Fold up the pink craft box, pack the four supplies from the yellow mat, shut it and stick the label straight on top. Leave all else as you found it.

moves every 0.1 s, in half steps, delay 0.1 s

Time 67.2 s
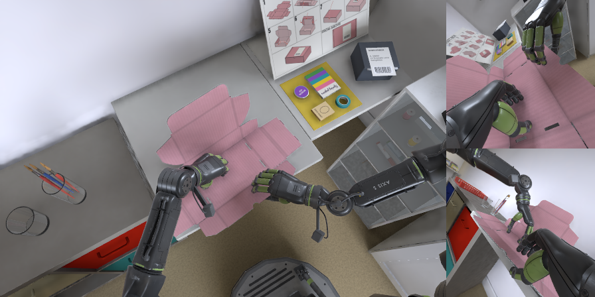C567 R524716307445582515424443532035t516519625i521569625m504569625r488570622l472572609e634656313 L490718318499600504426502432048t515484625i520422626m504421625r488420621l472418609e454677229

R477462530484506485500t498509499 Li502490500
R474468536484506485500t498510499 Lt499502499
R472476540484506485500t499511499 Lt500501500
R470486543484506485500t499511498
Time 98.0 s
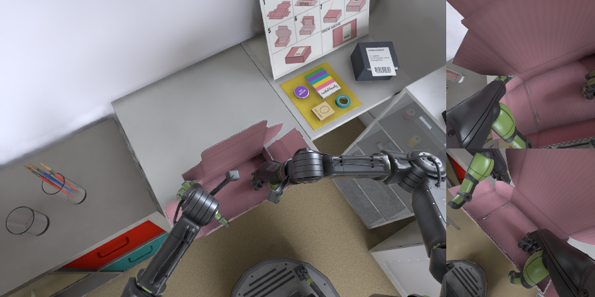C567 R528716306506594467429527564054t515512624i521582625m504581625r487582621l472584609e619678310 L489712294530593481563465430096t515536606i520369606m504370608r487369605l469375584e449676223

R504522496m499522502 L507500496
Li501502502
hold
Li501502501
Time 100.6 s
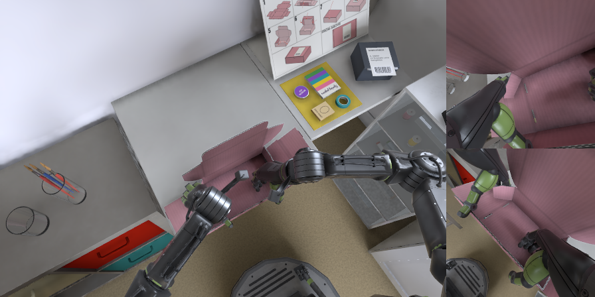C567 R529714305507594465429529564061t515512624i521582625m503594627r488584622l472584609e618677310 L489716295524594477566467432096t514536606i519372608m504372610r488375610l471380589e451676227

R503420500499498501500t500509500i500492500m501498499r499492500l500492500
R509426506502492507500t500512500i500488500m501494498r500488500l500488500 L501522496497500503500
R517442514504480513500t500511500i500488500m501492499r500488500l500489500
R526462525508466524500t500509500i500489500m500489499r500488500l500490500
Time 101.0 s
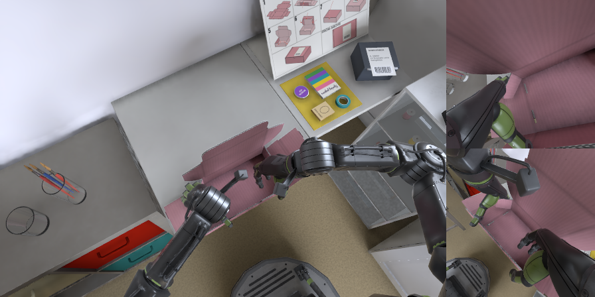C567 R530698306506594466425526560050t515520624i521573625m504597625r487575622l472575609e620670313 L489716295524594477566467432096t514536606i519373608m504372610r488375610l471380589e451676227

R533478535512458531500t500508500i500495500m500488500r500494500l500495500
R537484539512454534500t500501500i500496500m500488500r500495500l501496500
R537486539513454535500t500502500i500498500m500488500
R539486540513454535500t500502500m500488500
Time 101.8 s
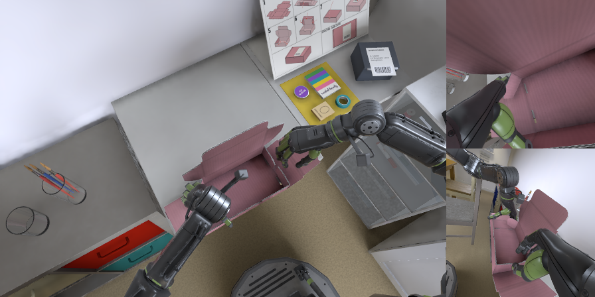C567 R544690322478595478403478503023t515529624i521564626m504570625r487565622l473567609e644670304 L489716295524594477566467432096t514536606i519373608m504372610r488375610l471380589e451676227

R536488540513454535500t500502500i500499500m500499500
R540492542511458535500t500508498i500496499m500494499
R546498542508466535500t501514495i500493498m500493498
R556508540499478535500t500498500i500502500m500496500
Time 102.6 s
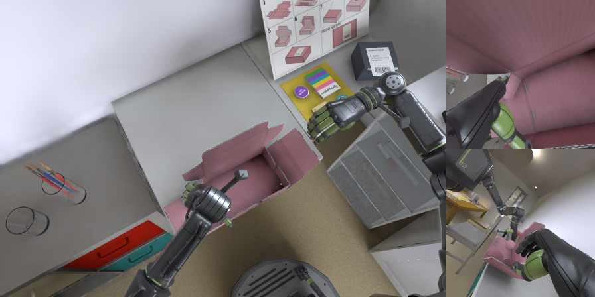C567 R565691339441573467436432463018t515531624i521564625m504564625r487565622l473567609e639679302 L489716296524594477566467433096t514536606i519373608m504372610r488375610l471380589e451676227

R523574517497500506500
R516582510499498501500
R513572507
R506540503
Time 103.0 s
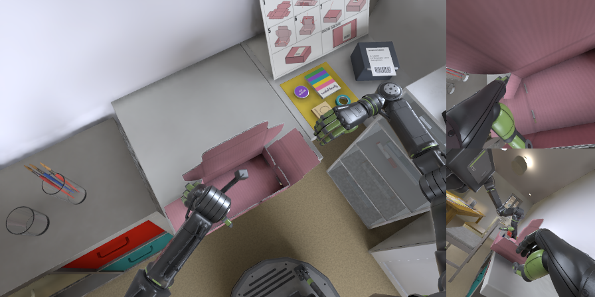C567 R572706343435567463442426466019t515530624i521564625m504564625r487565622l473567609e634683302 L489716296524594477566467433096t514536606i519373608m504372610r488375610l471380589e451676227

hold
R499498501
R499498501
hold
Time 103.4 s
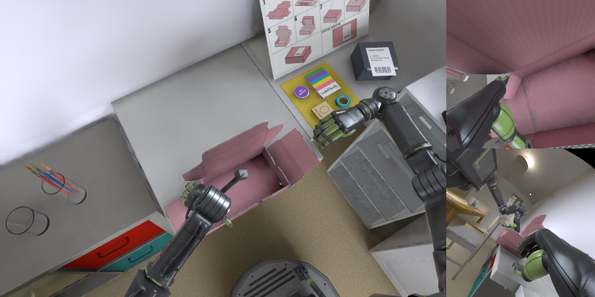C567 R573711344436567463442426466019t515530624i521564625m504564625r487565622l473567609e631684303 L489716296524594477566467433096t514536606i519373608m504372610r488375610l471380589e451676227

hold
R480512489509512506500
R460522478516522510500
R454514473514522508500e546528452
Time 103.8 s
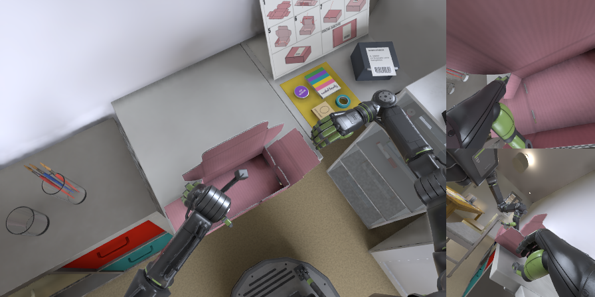C567 R570713342432567470442426466019t515530624i521564625m504564625r487565622l473567609e633686301 L489716296524594477566467433096t514536606i519373608m504372610r488375610l471380589e451676227

R454498473511518508500t500499500m500501500r500501500l500501500
R457480478510512504500
R460466481508508500500t500497500i500503500m500503500r500503500l500503500
R462458485510508498500
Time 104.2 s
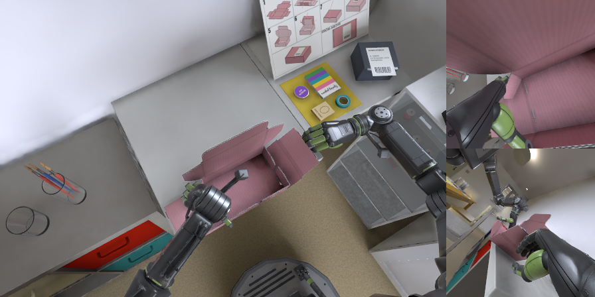C567 R559710337427567485440427467021t515529624i521565625m504565625r487566622l472568609e642690292 L489716296524594477566467433096t514536606i519373608m504372610r488375610l471380589e451676227

R460460487511510500500t500495500i500505500m500505500r500504500l500504500
R454464487513512498500
R450472485514512500500t500495500i500505500m500506500r500505500l500505500e510496496
R447478483513510501500m500505500
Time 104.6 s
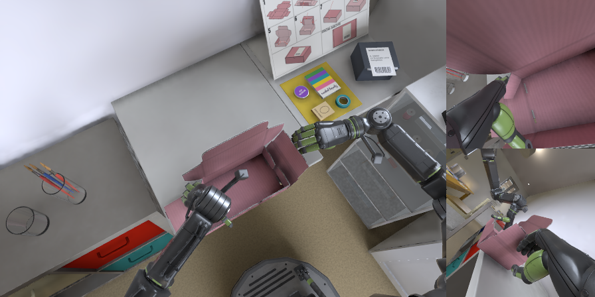C567 R550702335427568498437431465031t515524624i521570625m504570625r487570622l472572609e645689290 L489716296524594477566467432096t514536606i519373608m504372610r488375610l471380589e451676227

R446484484513510501500t500495500i500505500m500508500r500505500l500506500
R450490485511510503500m500508500
R457496487510508501500t500494500i500506500m500508500r500505500l500505500
R462500488506506500500i500507500m500503500
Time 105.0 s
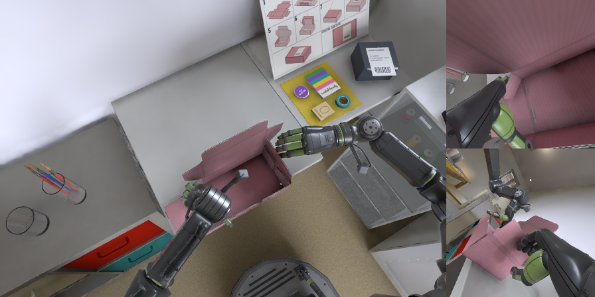C567 R541700332426567508435433464040t515520624i521572625m504578625r487575622l472578609e644690290 L489716296524594477566467432096t514536606i519373608m504372610r488375610l471380589e451676227

R464502488506504500500t500494500i500512501m500503500r500506500l500505500
R466506489508502494500i500513501
R469510489511502488500t500495500i500515500m500503500r500505500l500505500
R472512489512502481500i501512500
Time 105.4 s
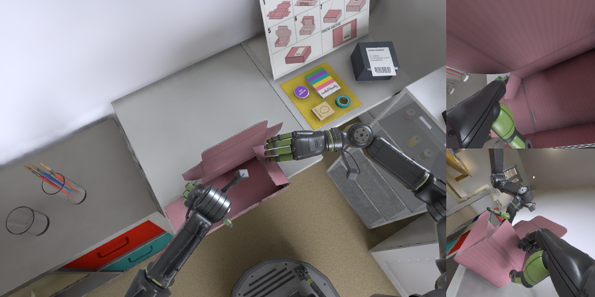C567 R534701330428569514432437462052t515514624i520581625m504581625r487581622l472583610e642692290 L489716296524594477566467432096t514536606i519373608m504372610r488375610l471380589e451676227

R474514492515502476500t500496500i501510500m500503500r500504500l500503500e499468530
R479516493518502473500
R483516495519502471500t501500500i501499500m500500501r500500499l500499500
R487516496518502473500i501496500m500499500
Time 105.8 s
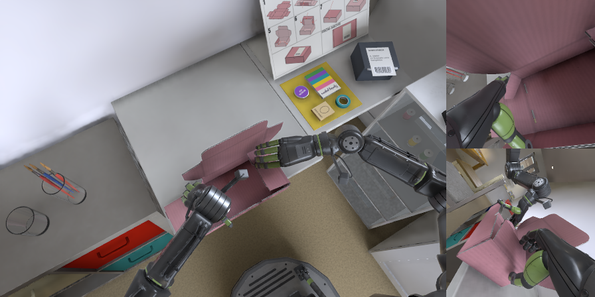C567 R529704328442578524422455456063t515510624i521592625m504584625r487585622l472587610e641686296 L489716296524594477566467432096t514536606i519373608m504372610r488375610l471380589e451676227

R491518497515500473500t500503500i500496500m500497500r500496500l500497500
R496520499514500471500i500494501
R497518500512500473500t500504500i500493500m500496500r500496500l500497500
R497518500508500474500i500494500
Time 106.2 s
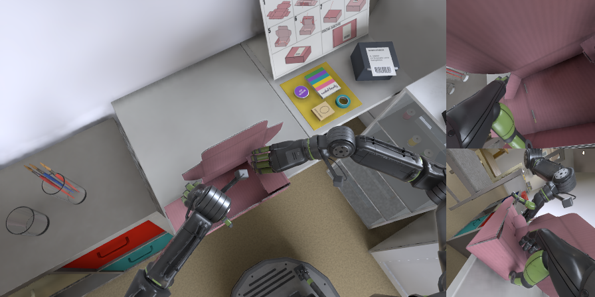C567 R529708328459585534415477453057t515512624i521588625m504582625r487581622l472583610e638682301 L489716296524594477566467432096t514536606i520373608m504372610r488375610l471380589e451676227

R499516501502500474500i500499500m500497500l500498500
R500516503500498475500t500506500i500497501m500499500r500499500
R499516501497498475500
R499516499495500476500t500507500i500496500m500498500r500497500l500497500
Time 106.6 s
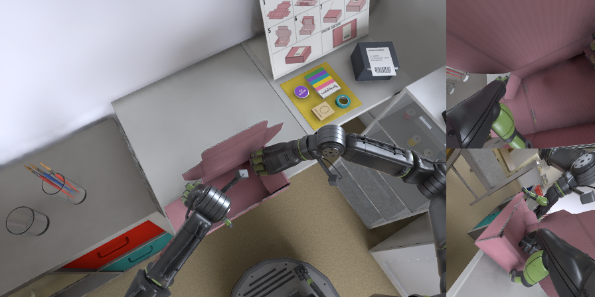C567 R529712328478591534413497451048t515518624i521582626m504579625r487579621l472581610e630680306 L489716296524594477566467432096t514536606i520373608m504372610r488375610l471380589e451676227

R500514500495500479500t500505500i500497500m500497500r500496500l500496500
R501512501495500479500t500505500i500497500m500496500r500496500l500496500
R503514500494500480500t501505500i501497500m500496500r500496500l500496500
R503510500495500485500t501505499i501496499r500496500l500497500
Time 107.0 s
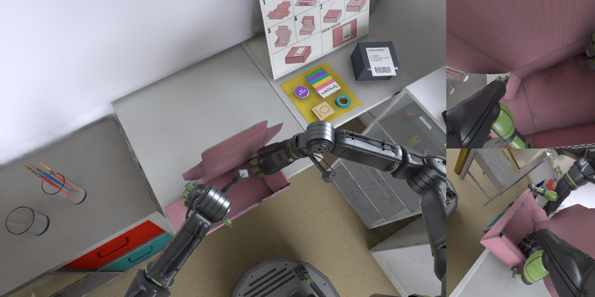C567 R530715328491594532413507452040t515522624i520579626m504576625r487575621l472577610e626679308 L489716296524594477566467432096t514536606i520373608m504372610r488375610l471380589e451676227

R503510500496500487500t501505499i500496499m500496499r500496500l500497500
R503506503t500505499i500496500m500496500r500497500l500497500
R503504503497500500500t500505499m500496500
R506502503497500506500t500506499i500496500m500496500r500498500l500498500
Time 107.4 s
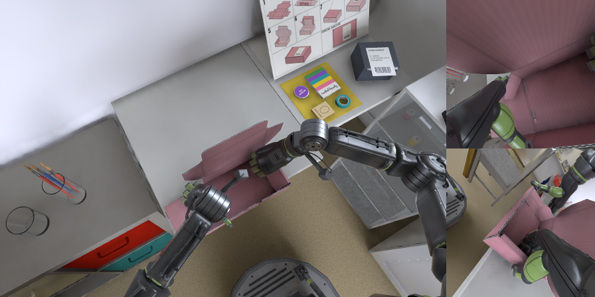C567 R531717328497596529413512451033t515526623i521575625m504572625r487571621l472573610e622678309 L489716296524594477566467432096t514536606i520373609m504372610r488375610l471380589e451676227

R506500503496500507500t501507499i500495499m500496499r500498500l500498500
R504500501496500507500t501508499i500494499m500495499r500497500l500497500
R503500503499500507500t502508498i500494499m501494499
R503498503499500507500t502509498i500494499m501494499r500498500l501498500
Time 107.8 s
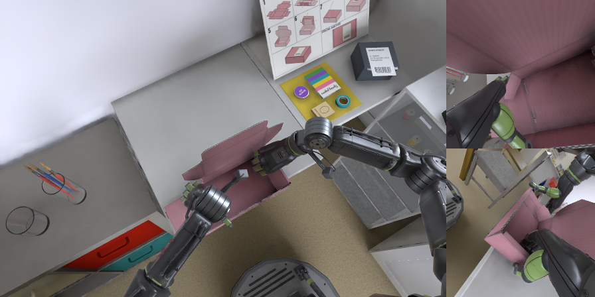C567 R532717329493596526413507451025t515530623i521572625m504570625r487568621l472570610e625678308 L489716296524594477566467432096t514536606i520373609m504372610r488375610l471380589e451676227

R504498501496500507500t502510498i500494499m500493499r500498500l501498500
R504498501496500507500t502510498i500494499m500494498r500498500l500498500
R503500503497500506500t502511497i500494499m500493498r500498500l500498500
R501500501499500504500t502511497i500494499m500493498r500497500l500497500
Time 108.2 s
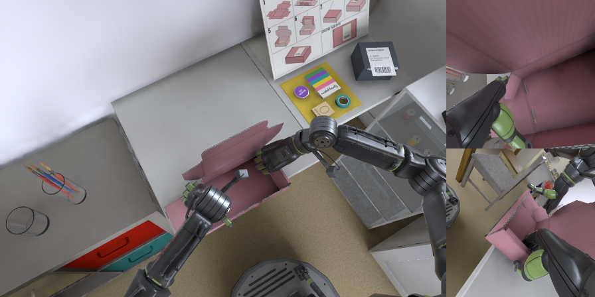C567 R533717329488596524413501451016t515535622i521567624m504566625r487566621l472568610e627679307 L489716296524594477566467432096t514536606i520373609m504372610r488375610l471380589e451676227

Rt502512497i500494499m500493498
Rt502512496i500494499m500494498r500497500l500497500
Rt502513496i500494499m500494498r500497500l500497500
Rt502514495i499495499m500494498
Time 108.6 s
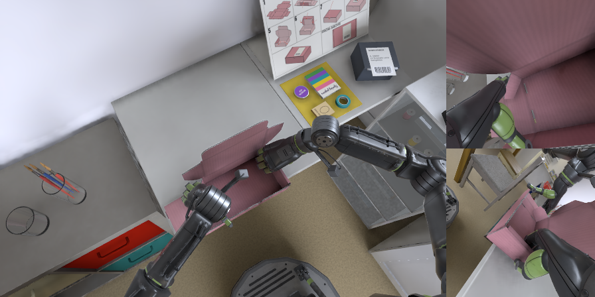C567 R533717330487596524413500451007t515539622i521561624m504561624r487562621l472564610e628679307 L489716296524594477566467432096t514536606i520373608m504372610r488375610l471380590e451676227

Rt502515494i499495498m500494498r500498500l500498500
Rt503517493i499495498m500494498r500498500l500498500
Rt503518493i500494498
R496498499t503519492i500494498m501493497
Rt503520492i500493498r501496499l500499500
R496498499t503521491i500492497m501491497l500498500
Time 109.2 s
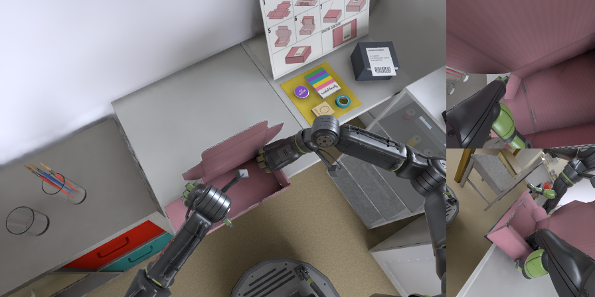C567 R534717330487596524413500451004t515540622i521559623m504559624r488560622l472561610e628679307 L489716296524594477566467432096t514536606i520373608m504372610r488375610l471380590e451676227

Rt504522490i500491497
Rt504523489i500490496m500490496r500496498
Rt504524489
R497500497504500501500t504526488i499489496m500490496r500496498
R497502497514500508500t504525488
R497504497524500512500t503521491i499492497m500491496
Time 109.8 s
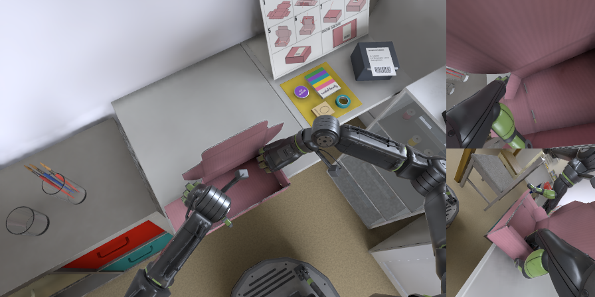C567 R534717330485595527413500451003t515540622i521559623m504559625r487559621l472560610e630679306 L489716296524594477566467432096t514536606i520373609m504372610r488375610l471380590e451676227

R497506497529500514500t503517493i500494498m501492496r500497499
R497506497529500514500t502515495i500495499m501493497
R496508499529500514500t502513495i500497499
R496510499529500514500t502512496m500493497
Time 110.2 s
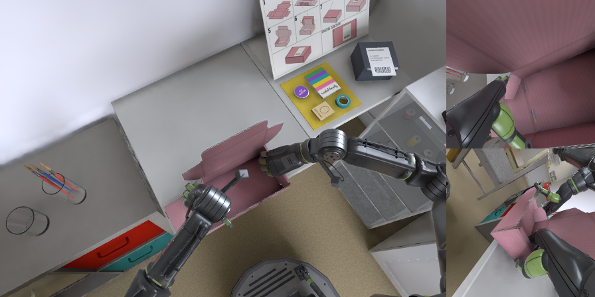C567 R534717330477587543413501451004t515540622i520559623m504559625r487559621l472560610e635681303 L489716296524594477566467432096t514536606i520373608m504372610r488375610l471380590e451676227

R497510500530500515500t502512496i500498500r501498499
R496512501530500515500t502511496
R496514501529500514500m500494497
R496516501527500515500
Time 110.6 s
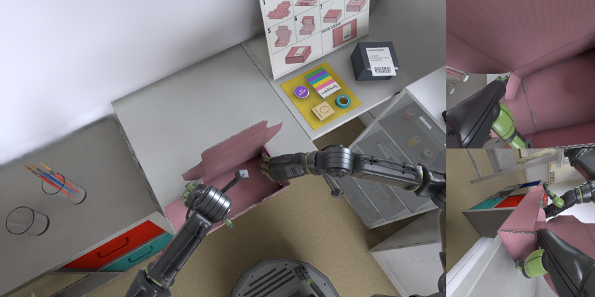C567 R533718330467571562413503451005t515539623i520559624m504559625r488559621l472560610e642684297 L489716295524594477566467432096t514536606i520373608m504372610r488375610l471380590e451676227

R496520504524500518500
R497526503520498517500t500513496i500497499m500496499r500499500
R499530504516498510500m500497499
Rt498514495
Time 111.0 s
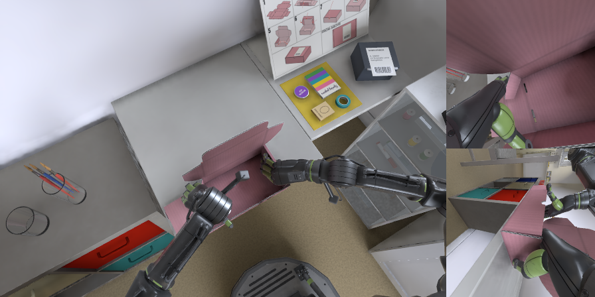C567 R533716330462561570412499452005t519537623i521558624m504558625r488558621l472560610e644686294 L489715295523595479566469432096t514536607i520373608m504372609r488375610l471380590e451676227

hold
hold
R497536506
R499540504
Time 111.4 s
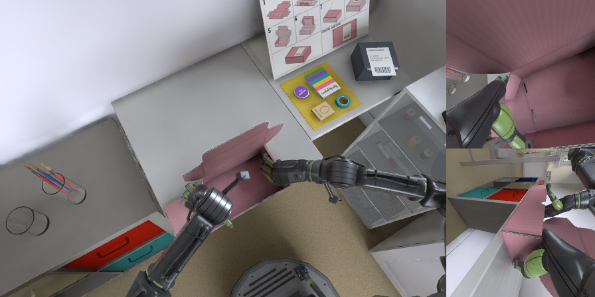C567 R533716330462561569412499452005t518537623i521558624m504558625r488558621l472560610e644686294 L489715295523595478566468432096t514536607i520373609m504372609r488375610l471380590e451676227

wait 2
R497532506509496503500t499507498i500499500m500499500
R497524506501496499500t501500500i500501500m501500500
R496514507499498499500t501498500i500502500m500502500r500502500l500502500
R497504506496498499500t501496500i500504500m500504500r500505500l500505500
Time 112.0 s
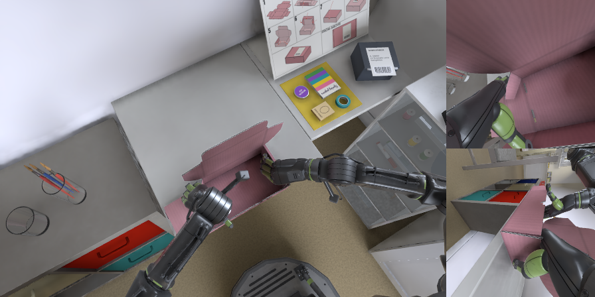C567 R533717330464566566413500451007t518536624i521558624m505558625r488558621l472560610e643684296 L489716295524594477566467432096t514536606i520373609m504372610r488375610l471380590e451676227

R497498506494498497500t500494500i500507501m499508500r500508500l500508500
R496496507493498496500t498493500i500505501l500508500
R494494506491498497500
R494494506493500496500t498497501i500501501
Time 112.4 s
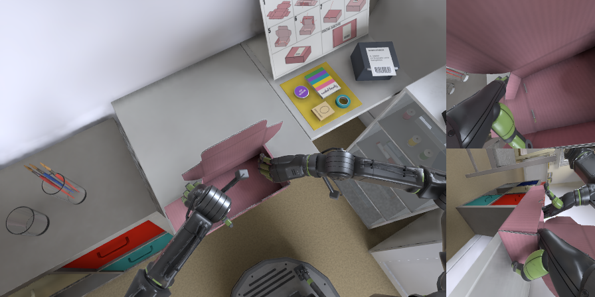C567 R532717331465571561413500451019t518530624i521564624m504565625r488565621l472567610e642682298 L489716295524594477566467432096t514536606i520373609m504372610r488375610l471380590e451676227

R494494509494500497500i500501501
R492498511
R490500516t499500500i500501500
R490500516
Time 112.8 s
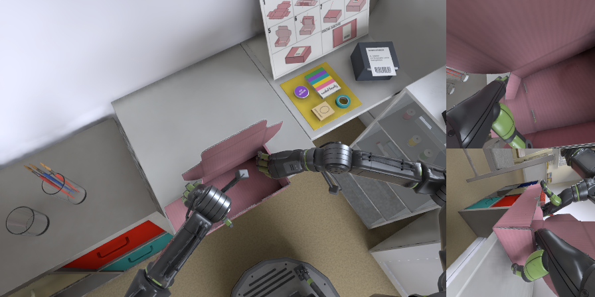C567 R531716332467574558413500450024t516527625i521566626m504566625r488566621l472569610e640681300 L489716295524594477566467432096t514536606i520373609m504372610r488375610l471380590e451676227

hold
Rl499500500
R499500504
hold
Rt500505500m500496500r500496501l499494500
R501502501503500500500
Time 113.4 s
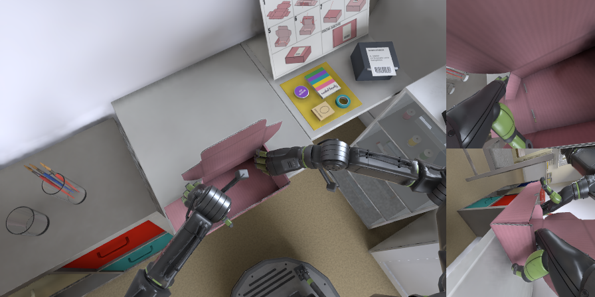C567 R530716334466574558413500450024t515527624i521567626m504566625r488566621l474569609e638682301 L489716295524594477566467432096t514536606i520373609m504372610r488375610l471380590e451676227

R503502500506500503500t500505500m500496500r500496500
R503502500507500504500t500505500m500501500r500494500l499494500
R501504499509500503500t500505500r500494500l500494500
R501504499508500500500t500505500r500499500l500494500
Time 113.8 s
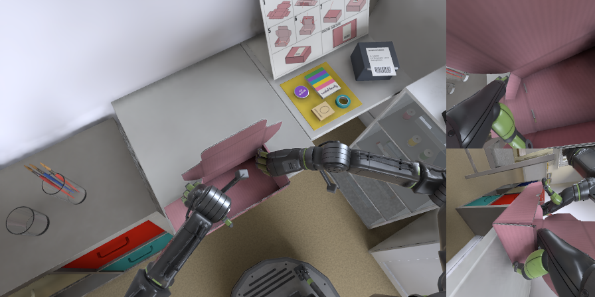C567 R530716334465571561413500450018t515533625i521567625m504564626r488562622l473563609e639682300 L489716295524594477566467432096t514536606i520373609m504372610r488375610l471380590e451676227

R501504499508500497500t500505500l500494500
R500506500507500496500t502515494i500492498m501495498l500504500
R499506499507500496500t504530485i500483494m501490496r500495498
R499506499507500496500t506540475i499476491m501487495r501492497
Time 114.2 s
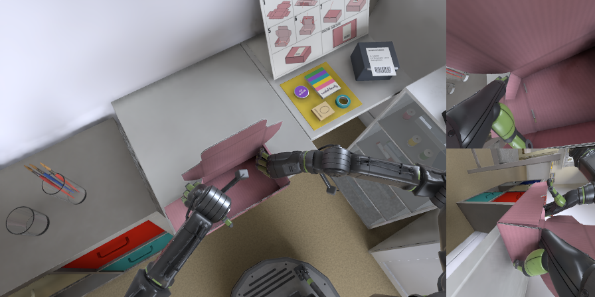C567 R531717334466567566413505450009t515539624i521564625m504563625r488561622l472559610e640683299 L489716295524594477566467432096t514536606i520373609m504372610r488375610l471380590e451676227

R496506496507498496500t506537477i499482493r500494498
R496508493507498496500i499482493l500498499
R496510493508498497500l500497499
Rr501495498
